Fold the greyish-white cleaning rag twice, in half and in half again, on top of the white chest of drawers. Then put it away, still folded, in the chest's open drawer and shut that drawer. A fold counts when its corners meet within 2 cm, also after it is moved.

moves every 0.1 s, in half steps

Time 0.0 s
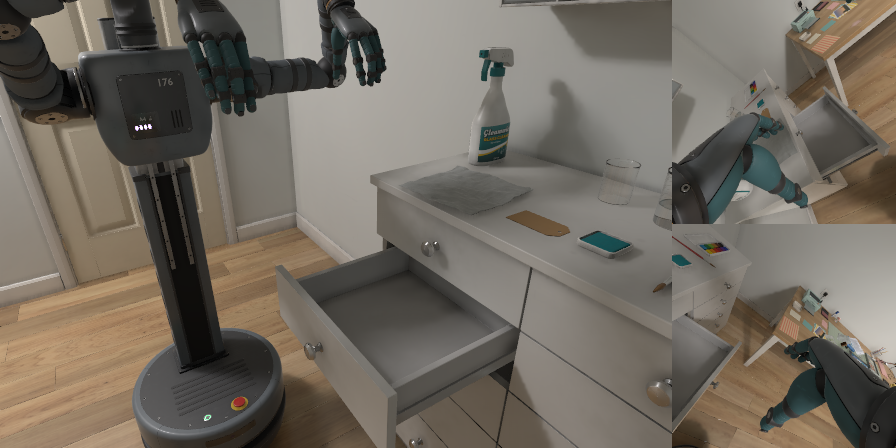C526 R460524406500600500549500413096t515488623i521606624m504606625r487607622l472604602e384492408 L504528484500600500451500587096t515512623i521394624m504394625r487393622l472396602e493531545

R496500500 L496498500
hold
L498500500
L500500498498500500500
R498498502 L502500496498498502500
L504502496498498504500
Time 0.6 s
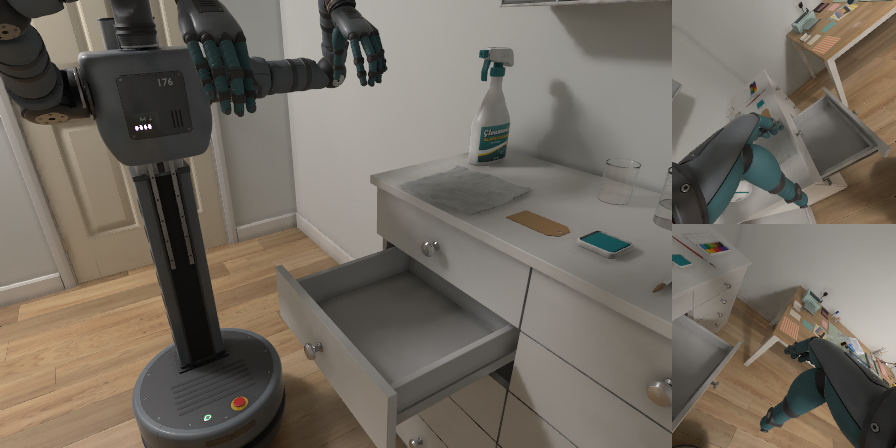C526 R460524406500600500549500413096t515488623i521606624m504606625r487607622l472604602e384492408 L505528483499600499451500587096t515512623i521394624m504394625r487393622l472396602e493531545

L506502494496498504500e502508496
L508502492496498504500e506510492
L510502490496498504500
L511504487496496504500
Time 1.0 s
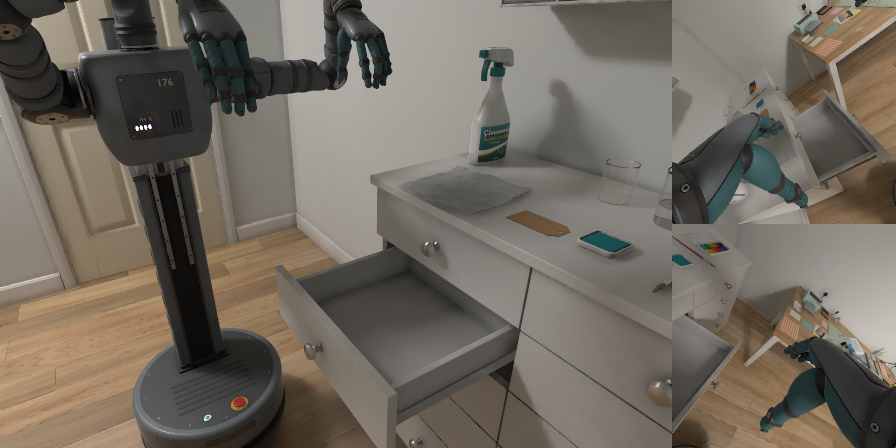C526 R460524406500600500549500413096t515488623i521606624m504606625r487607622l472604602e384492409 L507529481495600497449501586096t515512623i521394624m504394625r487393622l472396602e494533544

L513506485496496504500e504504492
L515508485494496506500e506510490
R496500500 L517508483494494506500e506506490
L519510481494494506500e506506490
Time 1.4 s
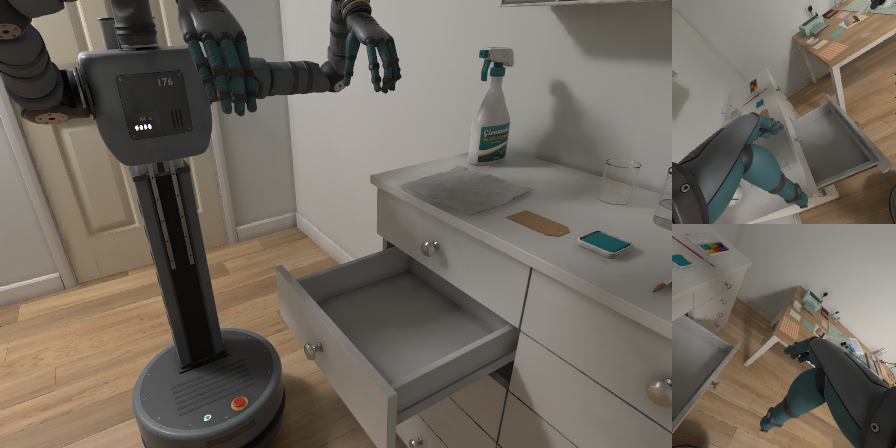C526 R460524406500600500549500413096t515488623i521606624m504606625r487607622l472604602e384492409 L511530478491599493447501585096t515512623i521394624m504394625r487393622l472396602e495534542

L521510481494494506500e506504490
L521512481494494506500e506508490
L521514479494494506500e506506490
L523514477496494506500e506504490
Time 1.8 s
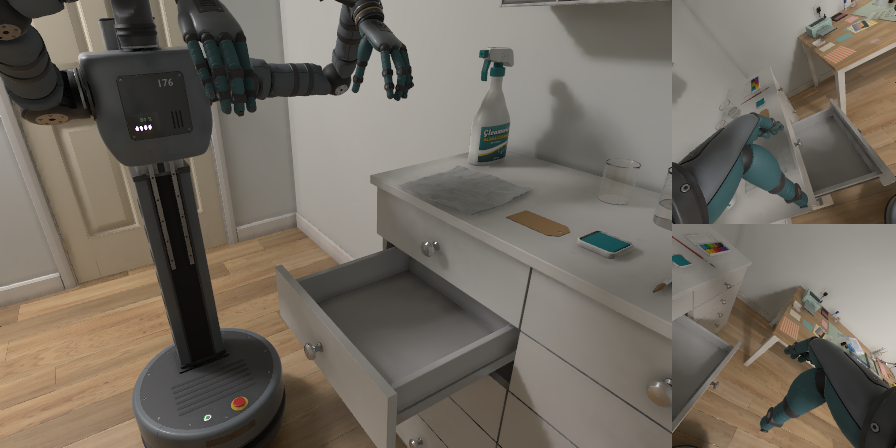C526 R460524406500600500549500413096t515488623i521606624m504606625r487607622l472604602e384492409 L516533472485598488442501582096t515512623i521394624m504394625r487393622l472396602e496536540

L525516477496492506500e507504486
L527518477496492506500e507508486
L529520477496492506500e507506486
L529520477498492504500e507498488
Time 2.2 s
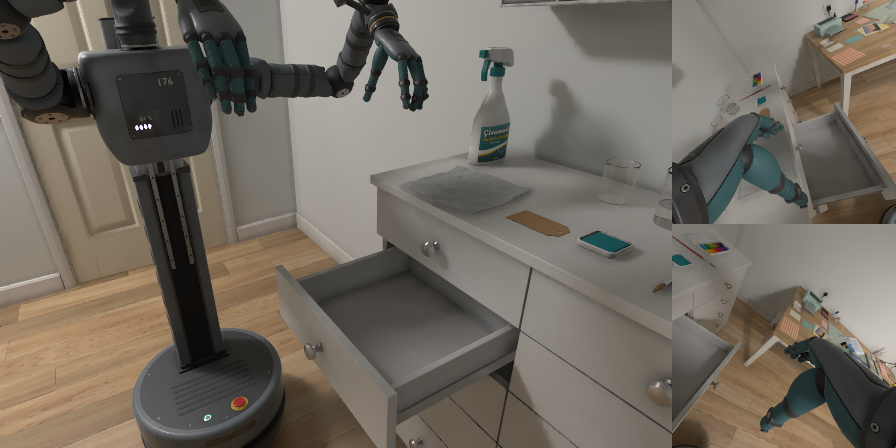C526 R460524406500600500549500413096t515488623i521606624m504606625r487607622l472604602e384492408 L523538467481597485438500578096t515512623i521394624m504394625r487393622l472396602e498537537

L527520477500492502500e507498488
L527522477500490502500e507502486
L529522479500490502500e507498486
L531526480500490502500e507498486
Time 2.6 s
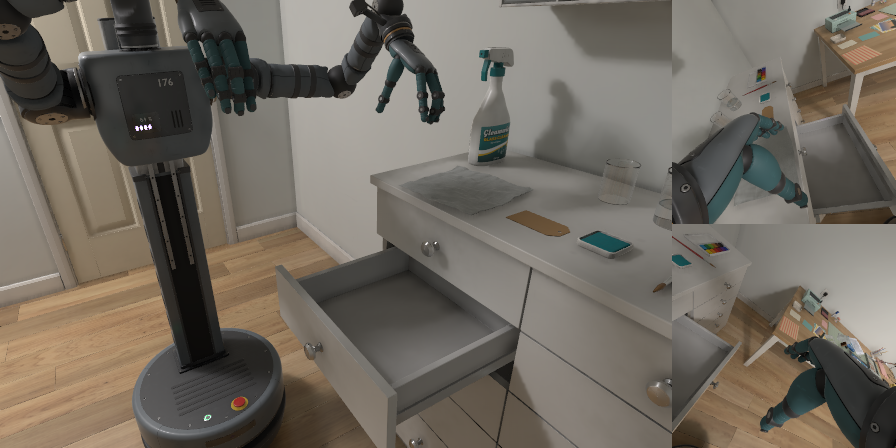C526 R460524406500600500549500413096t515488623i521606624m504606625r487607622l472604602e384492409 L530543461479597484433498574096t515512623i521394624m504394625r487393622l472396602e500536534

L531526482502490500500e505500488
L531526484502490498500e505500488
L529526487504490498500e505498488
L530526491504490498500e506494490
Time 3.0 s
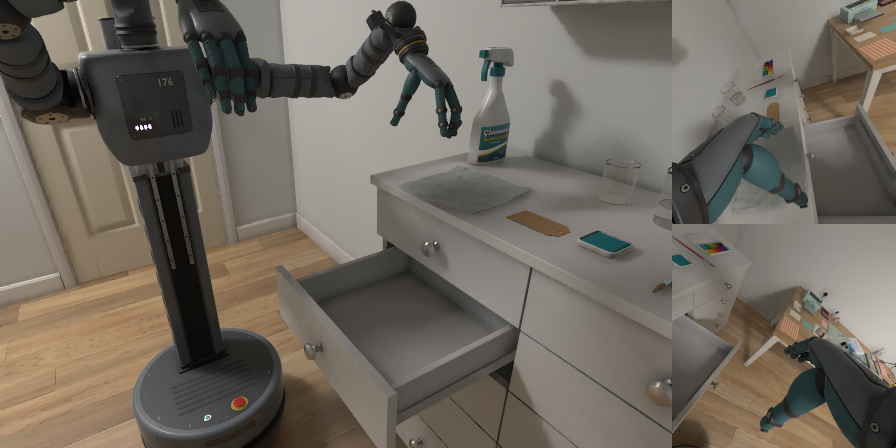C526 R460524406500600500549500413096t515488623i521606624m504606625r487607622l472604602e384492408 L538549457480597485427496568096t515512623i521394624m504394625r487393622l472396602e501536531

L532524492504490496500e506492490
L530524497506490496500
L530522499506490496500e505496488
L530522501506490494500e505498488
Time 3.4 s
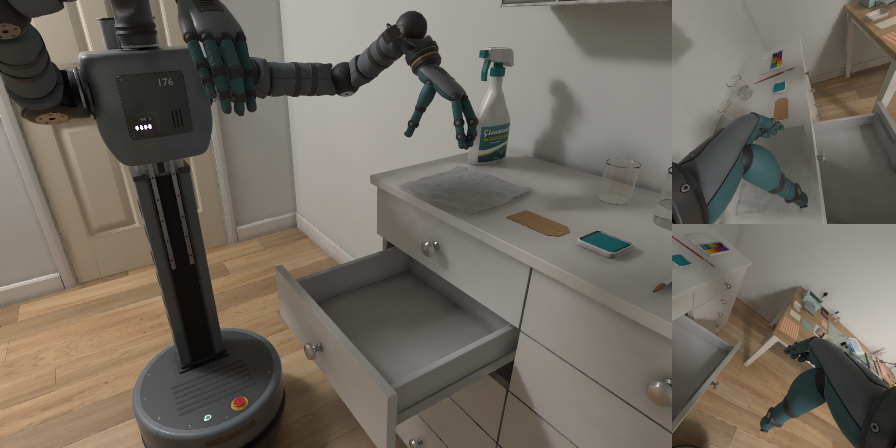C526 R460524406500600500549500413096t515488623i521606624m504606625r487607622l472604602e384492409 L546554456484598487422495563096t515512623i521394624m504394625r487393622l472396602e502534529

L530522503506490494500e504498492
L528520507506492494500e504496492
L528518509506492494500e504498492
L526518509506492494500e504498492
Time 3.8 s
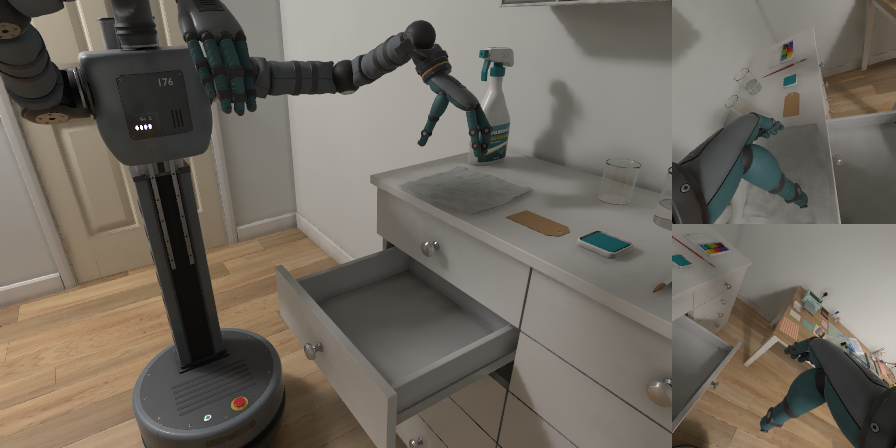C526 R460524406500600500549500413096t515488623i521606624m504606625r487607622l472604602e384492409 L553559457489599491418496557096t515512623i521394624m504394625r487393622l472396602e503533528

L525516511506492494500e504498492
L523514511506492494500e504500492
L523512511506494494500e504500492
L521510513506494494500e502498496
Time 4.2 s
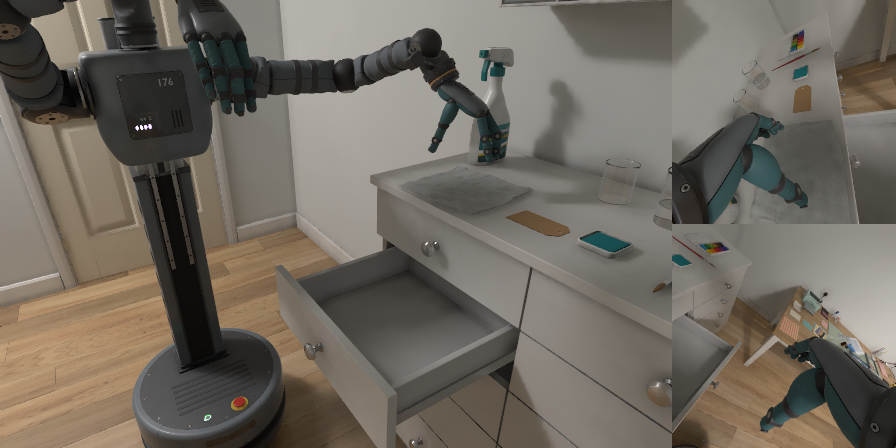C526 R460524406500600500549500413096t515488623i521606624m504606625r487607622l472604602e384492408 L560563459494600495415497552096t515512623i521394624m504394625r487393622l472396602e503532527

L517508513506494494500e502498496
L515506511504494494500e502500496
L514506509504496496500e502500496
L510504510504496496500
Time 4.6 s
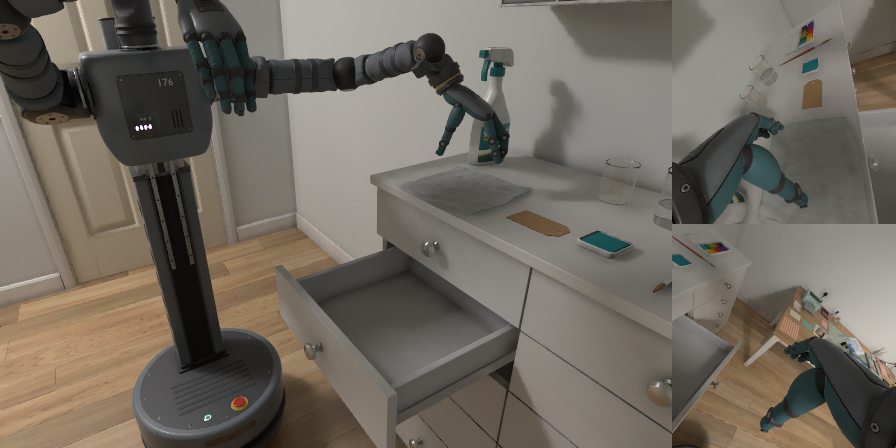C526 R460524406500600500549500413096t515488623i521606624m504606625r487607622l472604602e384492408 L564565462498600498412499548096t515512623i521394624m504394625r487393622l472396602e503531526

L508502508
L504502508502498498500
L502502504
L500500502
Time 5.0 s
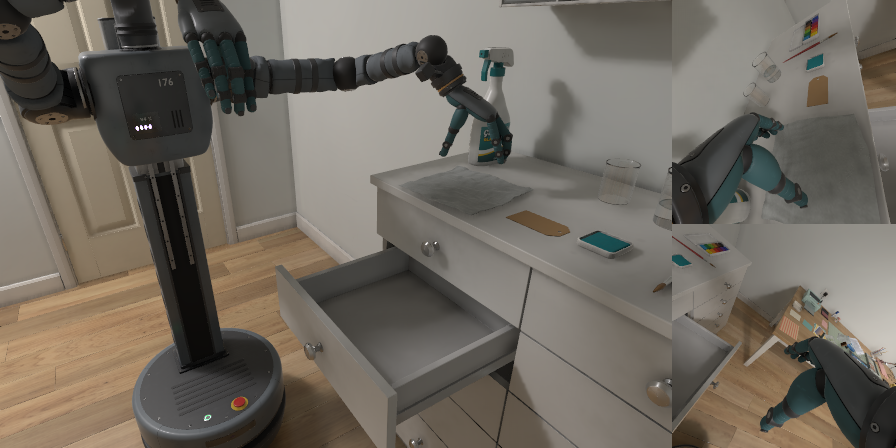C526 R460524406500600500549500413096t515488623i521606624m504606625r487607622l472604602e384492408 L566566463499600500412499547096t515512623i521394624m504394625r487393622l472396602e503531526

L498498502500500498500
hold
hold
hold
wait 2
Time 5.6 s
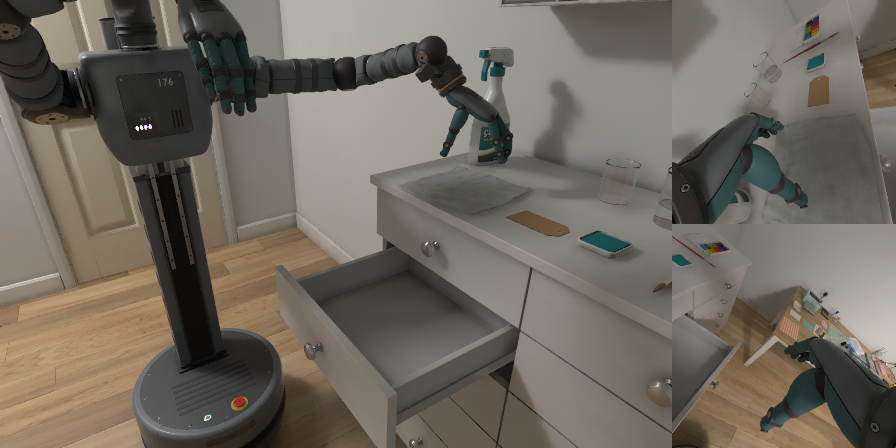C526 R460524406500600500549500413096t515488623i521606624m504606625r487607622l472604602e384492408 L567566464500600500412500547096t515512623i521394624m504394625r487393622l472396602e503531526

L494498500
hold
L494498502
hold
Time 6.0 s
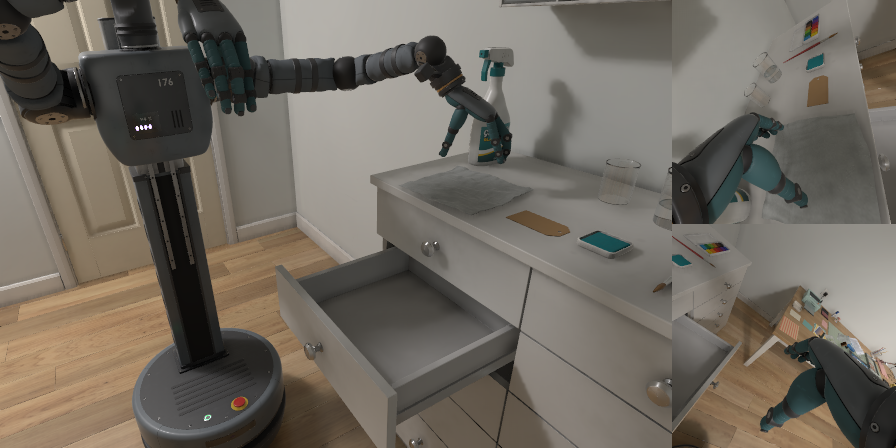C526 R460524406500600500549500413096t515488623i521606624m504606625r487607622l472604602e384492408 L566566464500600500412500547096t515512623i521394624m504394625r487393622l472396602e503531527

hold
L498514502t500498501i500502501m500502500r500502500l500501501
L498534502t500493501i500507501m500508500r500508500l500505503
L498552502t500489501i500511501m500512500r500512500l500508504
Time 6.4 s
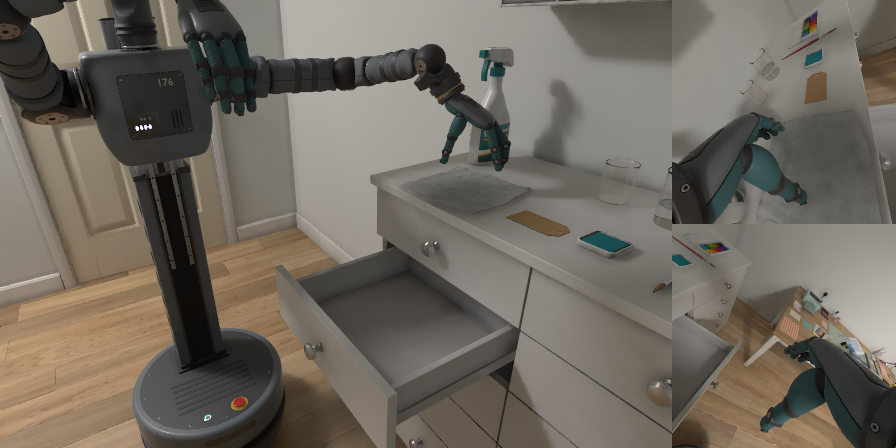C526 R460524406500600500549500413096t515488623i521606624m504606625r487607622l472604602e384492408 L566571464500600500412500547092t515507624i521400626m504399625r488399622l472399604e503531528

L498558502t500493500i500506500m500505500r500505500l501508504
L496550500500500498500t500495500i500504500m500505500r500505500l500502501
L496534500t500494501i500503500l500502501
L496524500t500483501i500509501m500506500
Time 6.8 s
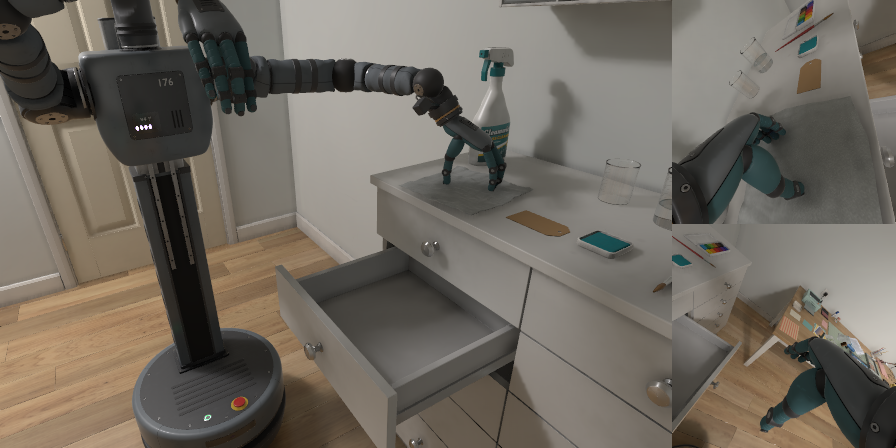C526 R460524406500600500549500413096t515488623i521606624m504606625r487607622l472604602e384492408 L566581464501600500412501547076t515498625i521407626m504406625r488406622l472404607e502532529

L496518502t500497500i500501500m500501500
L496510502t500504499
L498512502500500500500t500507499
L498510500
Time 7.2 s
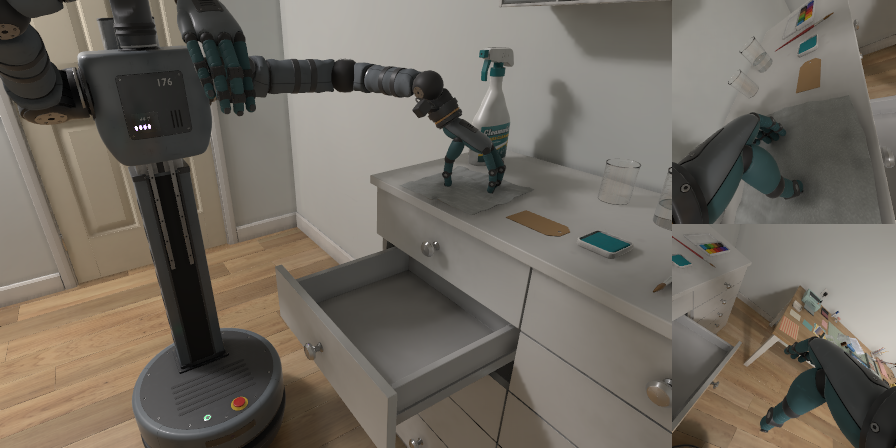C526 R460524406500600500549500413096t515488623i521606624m504606625r487607622l472604602e384492409 L566582464501600499412501547074t515497624i521407626m504408625r488406622l472405607e502532528

Lt500505500
Lt501504500
hold
Lm500498501
Lm500497501
hold
L496508500500504500500t501501500
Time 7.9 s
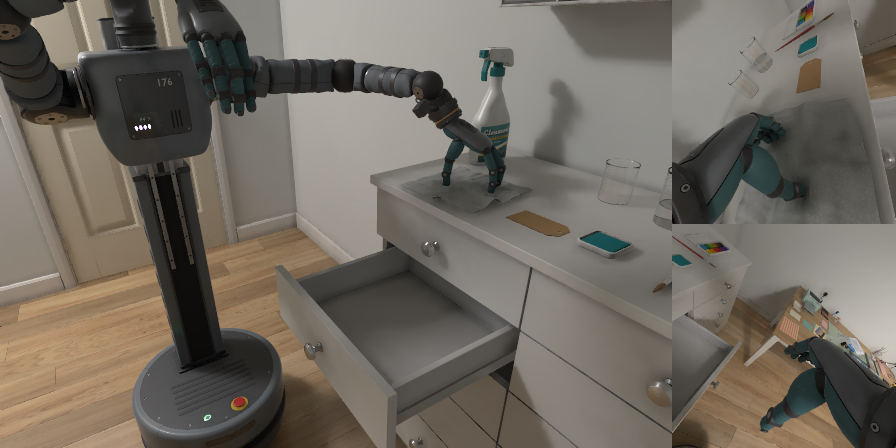C526 R460524406500600500549500413096t515488623i521606624m504606625r487607622l472604602e385492409 L566582463501600499412501547078t515501624i521407625m504408625r488406622l472405607e502532528

L496504498500512500500
L496502496502522500500m500497500
L498502494502526500500m500497500
L498502490500528500500t500499500
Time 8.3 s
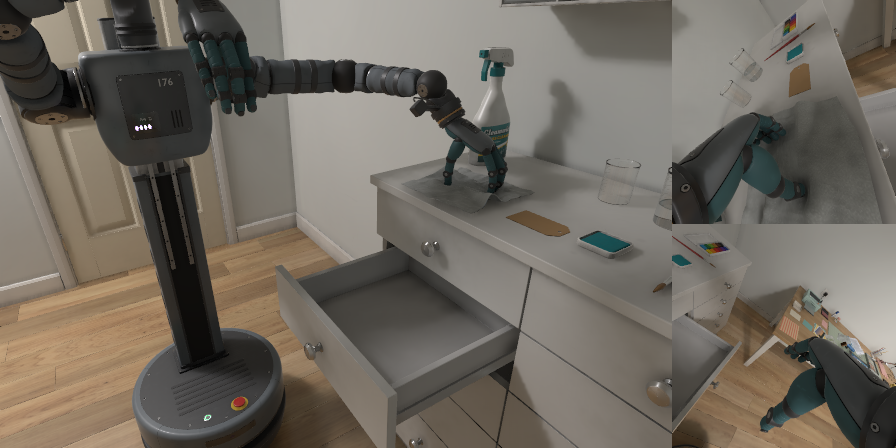C526 R460524406500600500549500413096t515488623i521606624m504606625r487607622l472604602e384492409 L567582462501600499420501560079t516501624i521407625m504407625r488406622l472405607e502532528

L496502490500530500500
L496502492500530500500
L498502492500530500500
L498502490500530500500t499499500
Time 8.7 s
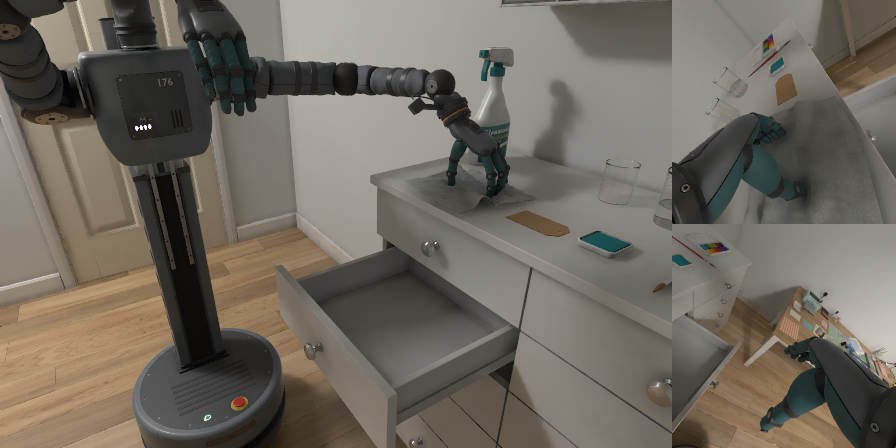C526 R460524406500600500549500413096t515488623i521606624m504606625r487607622l472604602e384492409 L567582460501600499436501576079t516501624i521407625m504406625r488406622l472405607e503534526

L498502490500530500500e507508476
L496502492500528500500e507508476
L496502492500526500500e507510474
L496496494500520500500m500499500e507508476
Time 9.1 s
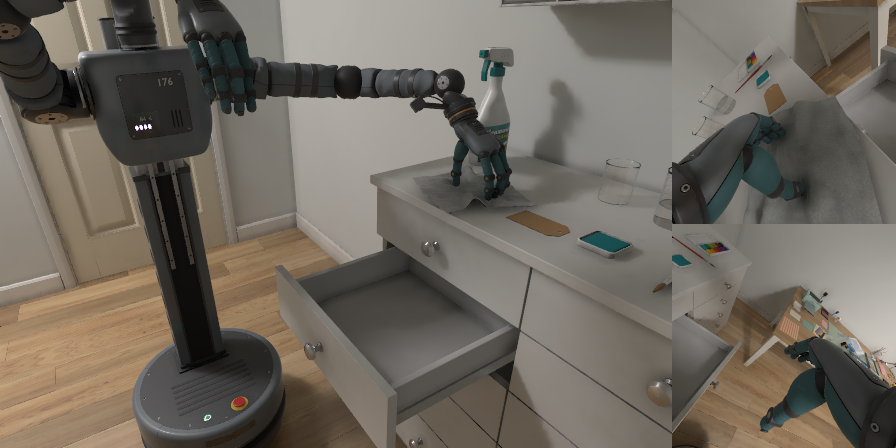C526 R460524406500600500549500413096t515488623i521606624m504606625r487607622l472604602e384492408 L567582458501600499452501588078t515500624i521407625m504406625r488406622l472405607e504535522

L496484496
L490470492502506502500m500501500
L481456485504508504500
L479458479506508504500
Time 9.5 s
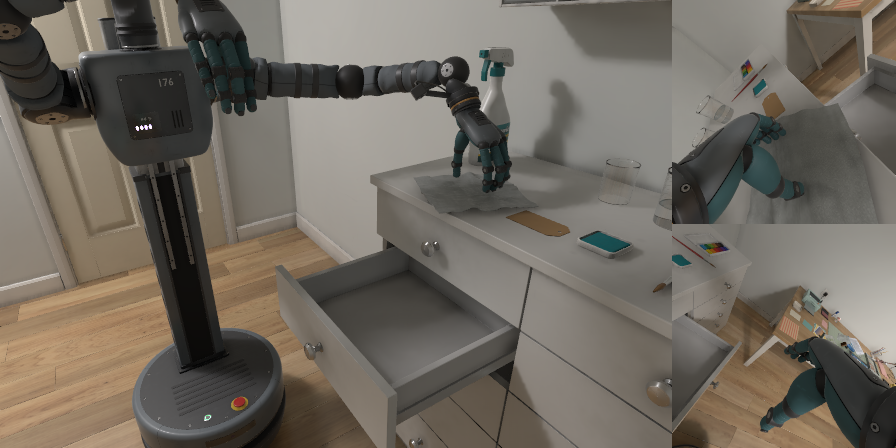C526 R460524406500600500549500413096t515488623i521606624m504606625r487607622l472604602e384492409 L565575456499600501457498590078t515500624i521407625m504406625r488406622l472405607e505535519

L479470479508508502500m500501500
L483484487506506502500
hold
L496496500
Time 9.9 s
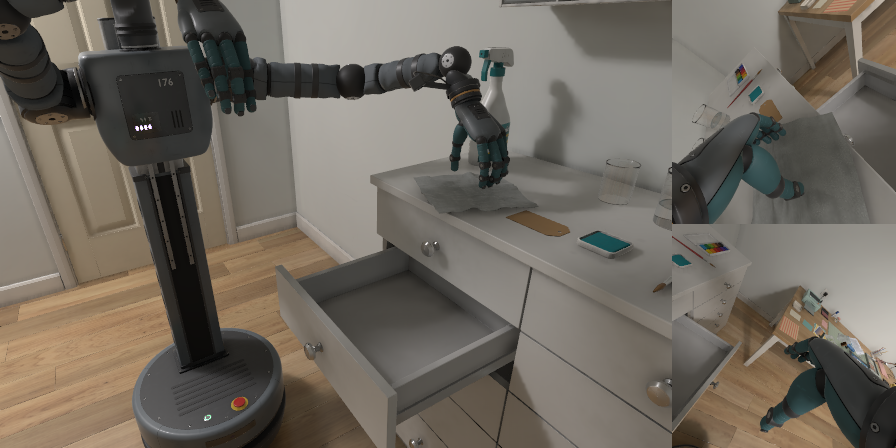C526 R460524406500600500549500413096t515488623i521606624m504606625r487607622l472604602e384492409 L563572453498600505460494592078t515500624i521407625m504407625r488406622l472405607e506534515

hold
hold
L492500500502506500500t500494500i500505500m500505500r500505500l500504502
L488498499506514500500t500489500i500510500m500511500r500511500l500510502
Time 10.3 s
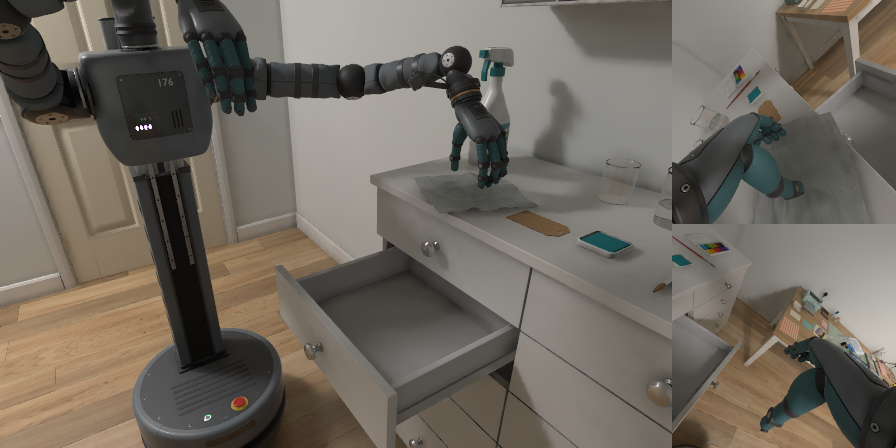C526 R460524406500600500549500413096t515488623i521606624m504606625r487607622l472604602e384492409 L562572453498600506463493593072t515497624i521410626m504409625r488409622l472408608e506534514

L482496497510522498500t500487500i500511500m500512500r500512500l501511502
L478496497512528497500t500488500i500511500m500512500r500512500l500511500
L476498497514530497500t500489500i500512500m500512500r500512500l500511500
L476498495514530497500t500490500i500512500m500511500r500512500l500511500
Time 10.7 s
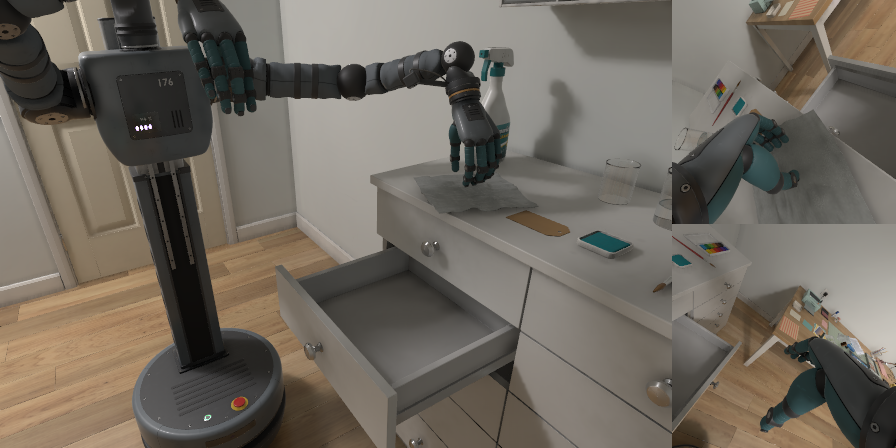C526 R460524406500600500549500413096t515488623i521606624m504606625r487607622l472604602e384492409 L558572453502599516483485597041t515482624i521425626m504426626r488425622l472424609e506534510

L476496495514532497500t500492500i500506500m500505500r500505500l500505500
L476496497514532497500t500498500i500504500m500504500r500504500l500503500
L476498497514530499500i500501500m500501500
L476496495514530499500t501493498i500506499m500504499
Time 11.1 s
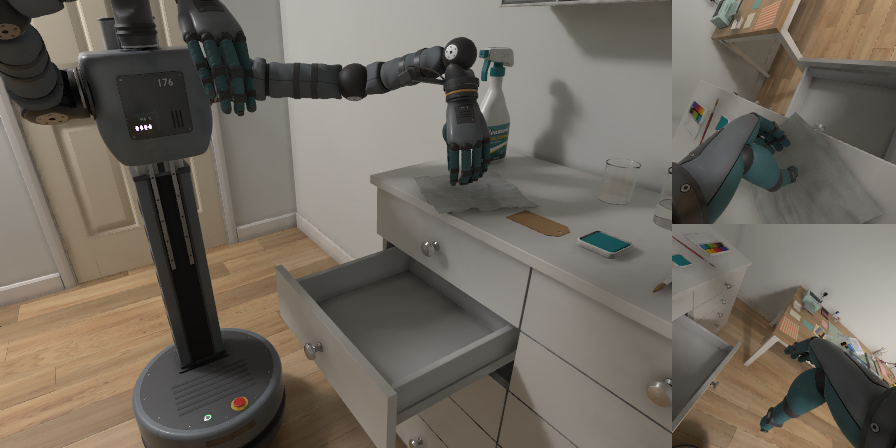C526 R460524406500600500549500413096t515488623i521606624m504606625r487607622l472604602e384492409 L554571452507597524504475597032t515478624i521431626m504430625r488430622l472428609e507533505

L474498495516532497500t500498500i500501500m500501500
L474498497514532497500t500493499i500503499m500502499
L474498497514530497500t499502501i500498500m500499500
L476498495514530497500
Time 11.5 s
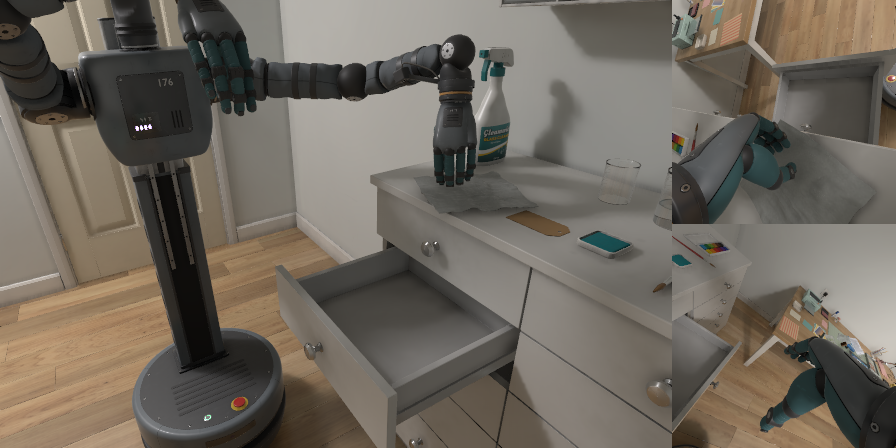C526 R460524406500600500549500413096t515488623i521606624m504606625r487607622l472604602e384492409 L549571451517593533529463588025t515473624i521433625m504432625r488431622l472428609e507532501

L476498493514532497500
L476498493514530495500
L476500493514530495500e499494480
L478502491514532495500e497492480
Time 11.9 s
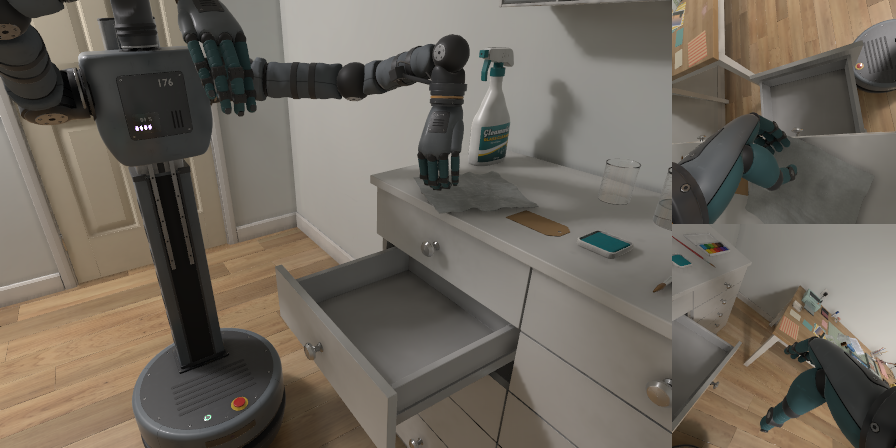C526 R460524406500600500549500413096t515488623i521606624m504606625r487607622l472604602e384492409 L545571449529588537548453574028t515475624i521432625m504431625r488431622l472428609e506532497

L479502489512532493500
L481504485512530493500
L483508483512530491500
L483508479510532490500
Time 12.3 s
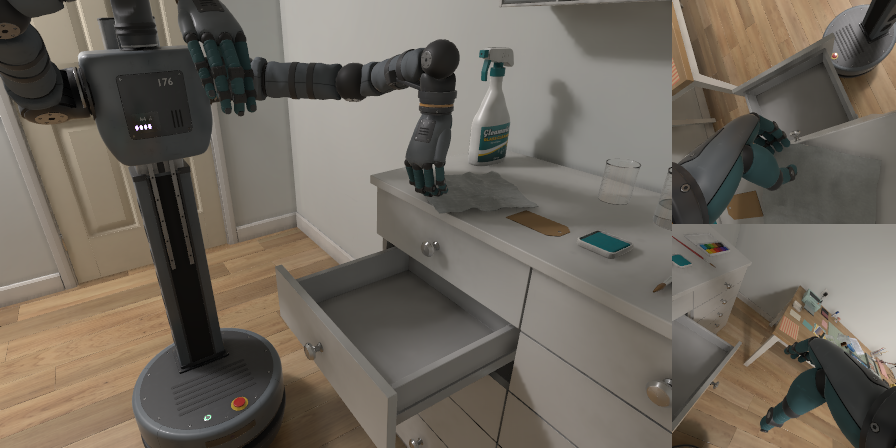C526 R460524406500600500549500413096t515488623i521606624m504606625r487607622l472604602e384492409 L542572445543583536561444556028t515475624i521432625m504431625r488431622l472428609e506531493

L485510479510530490500
L487512477509530488500
L489512475509530488500
L489512473507530488500
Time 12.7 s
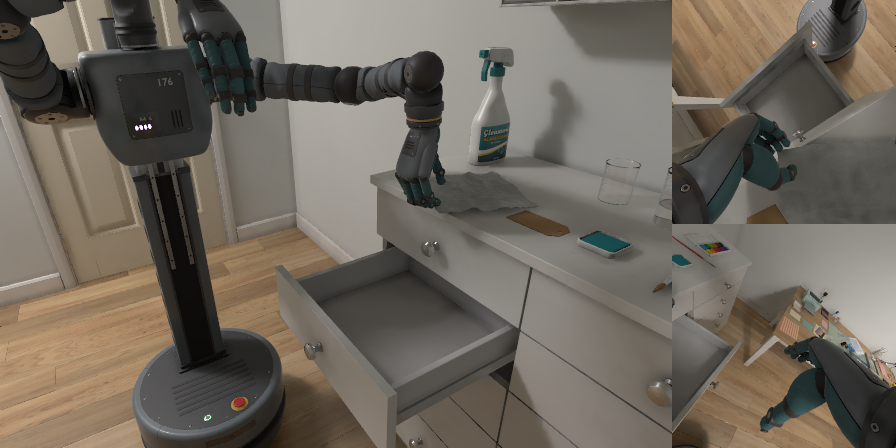C526 R460524406500600500549500413096t515488623i521606624m504606625r487607622l472604602e384492409 L541575439558575530566434536028t515475624i521432625m504431625r488431622l472428609e505533489

L489512475507530488500
L489512479507528488500
L491508482506522490500
L493506488504516494500
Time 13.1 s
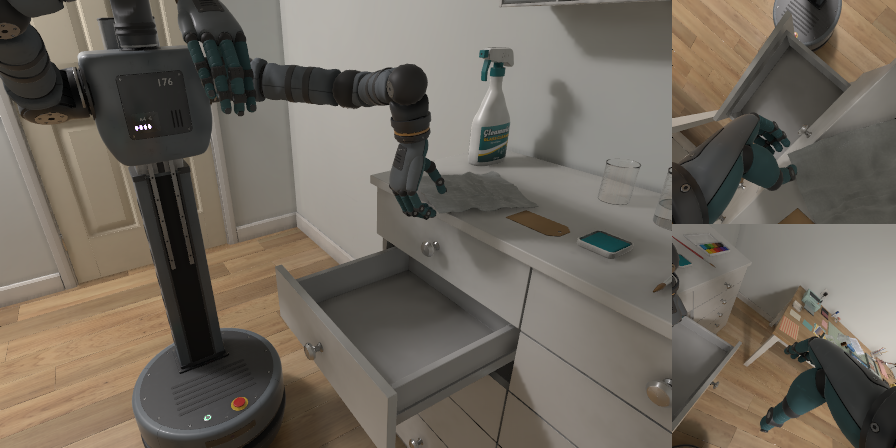C526 R460524406500600500549500413096t515488623i521606624m504606625r487607622l472604602e384491409 L540577434569569521566427520028t515475624i521432625m504431625r488431622l472428609e504534486

L496502494
hold
hold
hold
L500510506
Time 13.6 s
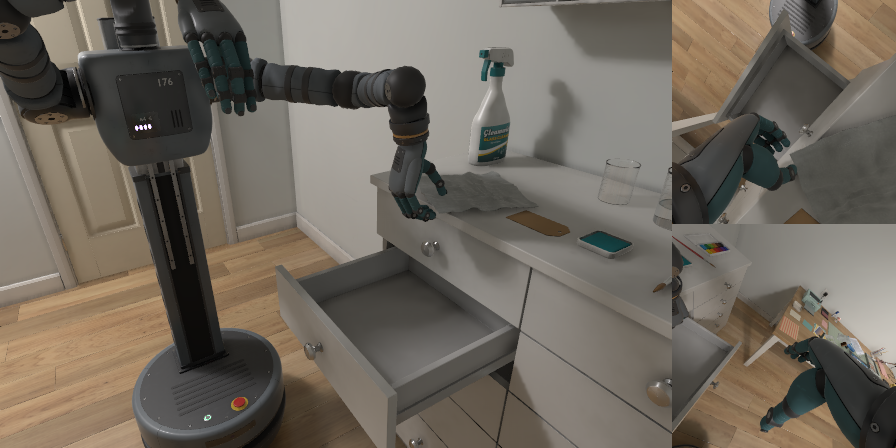C526 R460524406500600500549500413096t515488623i521606624m504606625r487607622l472604602e384491409 L540578433570568520566427519028t515475624i521432625m504431625r488431622l472428609e504534486

L506522508
L508526510
L508526510
L506524510
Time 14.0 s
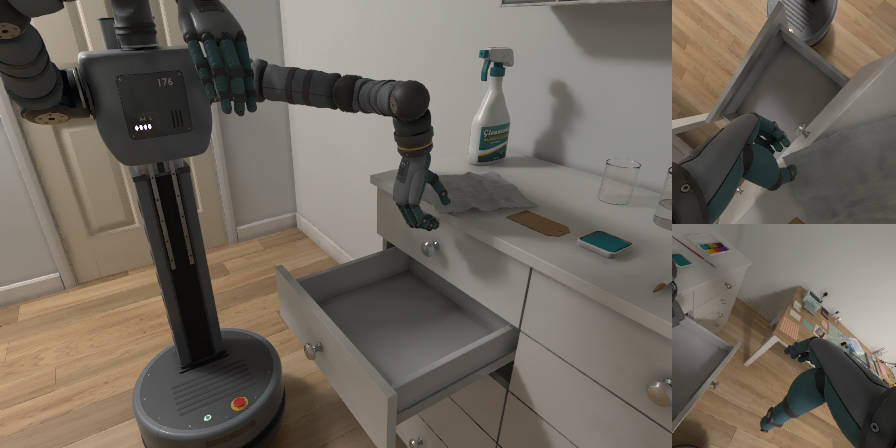C526 R460524406500600500549500413096t515488623i521606624m504606625r487607622l472604602e384491409 L542584435570569520566427519028t515475624i521432625m504431625r488431622l472428609e504536487

L504520508
hold
L498500502
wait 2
L498496502t500495500i500504500m500504500r500505500l500505500
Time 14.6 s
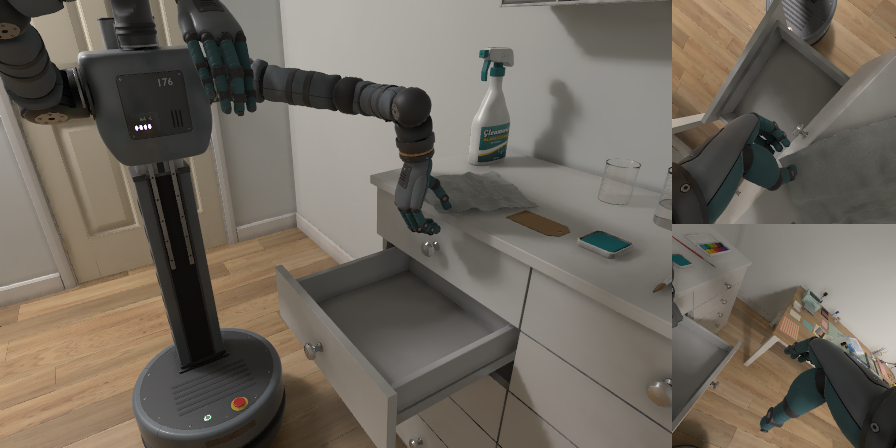C526 R460524406500600500549500413096t515488623i521606624m504606625r487607622l472604602e384492409 L543586436570568520566427519028t515475624i521432625m504431625r488431622l472428609e504537488

L500496502
L502494502t500495500i500504500m500504500r500505500l500505500
L500494502t500495500i500504500m500504500r500505500l500506500
L500494502t500496500i500504500m500504500r500505500l500506500
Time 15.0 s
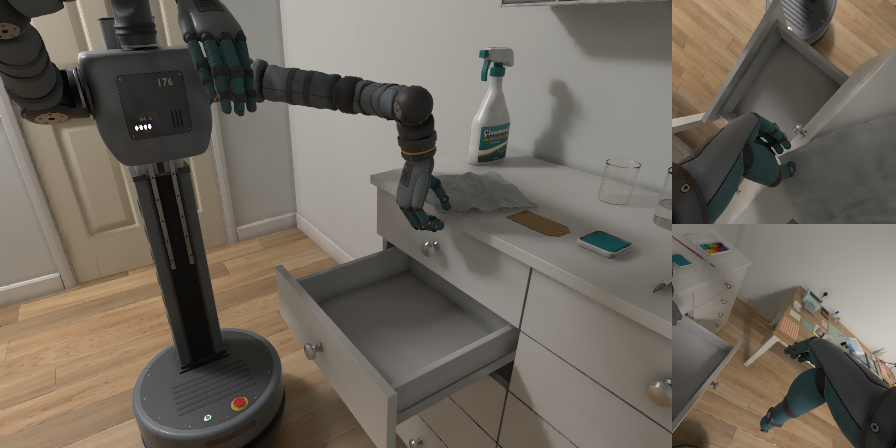C526 R460524406500600500549500413096t515488623i521606624m504606625r487607622l472604602e384492409 L544585436570569520566427519018t515469624i521437625m504436625r488437622l472435609e504537488

L500494502t500496500i500504500m500504500r500505500l501506500
L500494502t500495500i500504500m500504500r500505500l501506500
L500494502i500504500m500504500r500505500l500506500
L500494502t500495500i500504500m500505500r500505500l500506500
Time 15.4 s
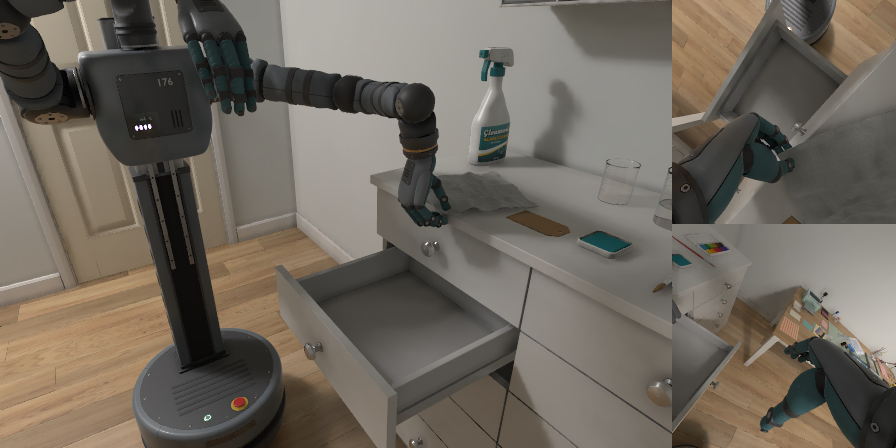C526 R460524406500600500549500413096t515488623i521606624m504606625r487607622l472604602e384491409 L545584436570569520566427519008t515464625i521441625m504441625r488443622l473442610e504537488

L500494502t500495500i500505500m500505500r500506500l500506500
L500494502t500495500i500505500m500505500r500506500l500506500
L500494502t500495500i500501500m500505500r500506500
Lt500494500i500500499m500505500
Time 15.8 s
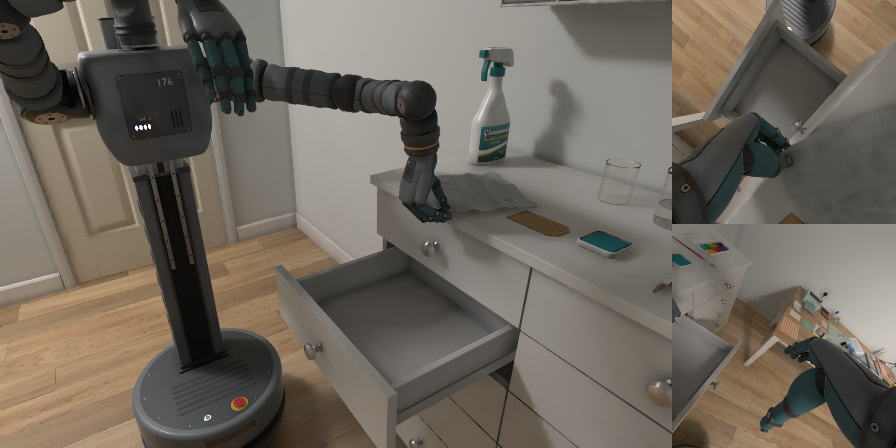C526 R460524406500600500549500413096t515488623i521606624m504606625r487607622l472604602e384492409 L545583436570569520566427519000t515459625i521444626m504447625r487451622l472450610e504536487

L500498504m500501500
Lt500497499i500504499m500502499
Lt500491497i500508499m500505498
Lt500490497i499509499
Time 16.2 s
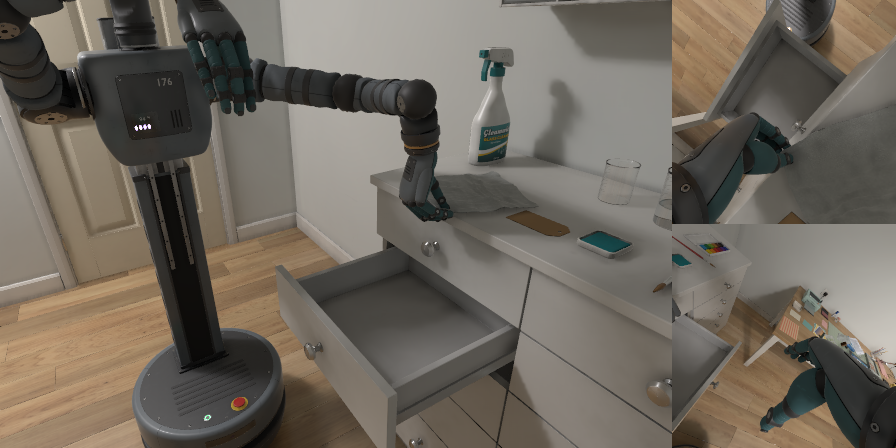C526 R460524406500600500549500413096t515488623i521606624m504606625r487607622l472604602e384491409 L545583436570569520566427519000t515457625i521444626m504447626r487453622l472451610e504536487

Li499508498
hold
Lt501489496i500509497m501506498
L502498504498500498500
L500496504494496496500
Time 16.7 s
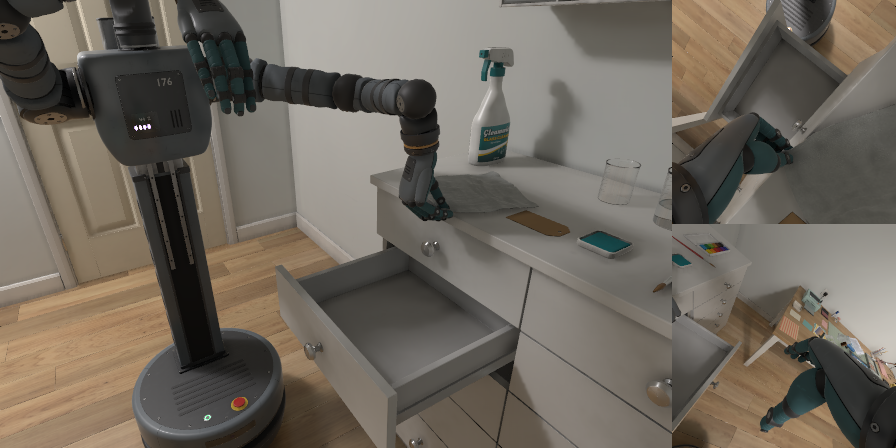C526 R460524406500600500549500413096t515488623i521606624m504606625r487607622l472604602e385492409 L545583436570569519566427519000t515457625i522445627m503448627r487453622l472451610e504536488

L500492506490492496500t501489497
L500488508484488495500
L500486508478486493500
L498484506474484493500m501506497
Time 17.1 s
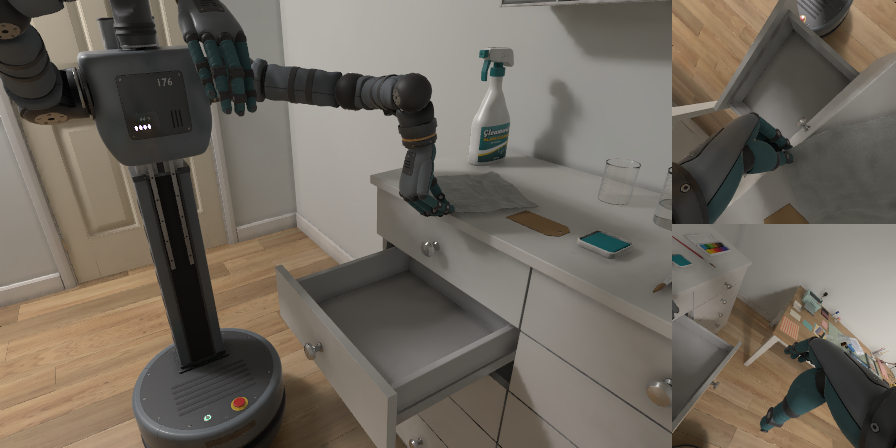C526 R460524406500600500549500413096t515488623i521606624m504606625r487607622l472604602e385491409 L545581436571569516561428533000t515456625i523444627m503448627r487453622l472451610e506536494

L498482506472482493500i498510497
L496480506472482493500t500491497i498509497
L494482504472482491500t500493498i498508498m500505498
R496500500 L494482504472480491500m500505498
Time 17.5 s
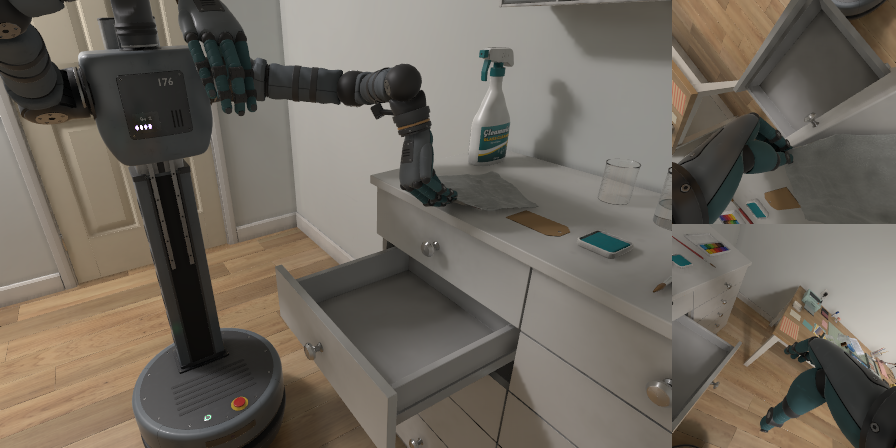C526 R460524406500600500549500413096t515488623i521606624m504606625r487607622l472604602e384492409 L545577437573567512551435556000t515457625i522445627m504449627r487453622l472451610e506536504

L496480508472480491500
L496478510473482489500t501491498
L495478512475480487500m501505498
L495476514477478487500
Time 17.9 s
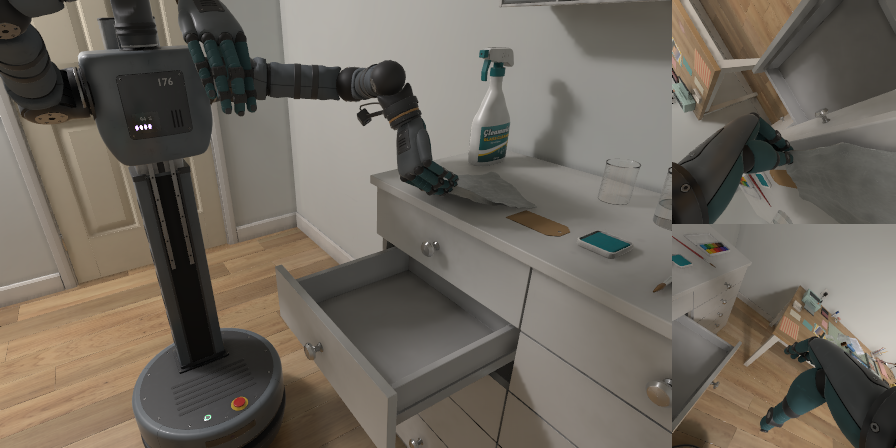C526 R460524406500600500549500413096t515488623i521606624m504606625r487607622l472604602e384492409 L545572439577564510536445575000t515457626i521445627m503449627r487453622l472451610e506535514

L497476518477478485500
R496500500 L497476520477478485500
L495476522477478485500
L495478524477480485500t500491497
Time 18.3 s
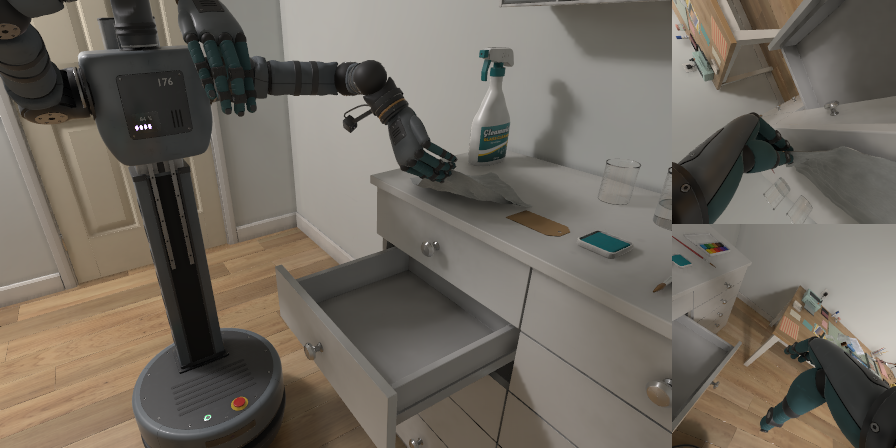C526 R460524406500600500549500413096t515488623i521606624m504606625r487607622l472604602e384492408 L545567444582557512517457589000t515457626i521445627m504450627r487453622l472451610e504533523

L495480528477480485500
L493482530475480485500
L494484532475480487500
L496488534473480489500
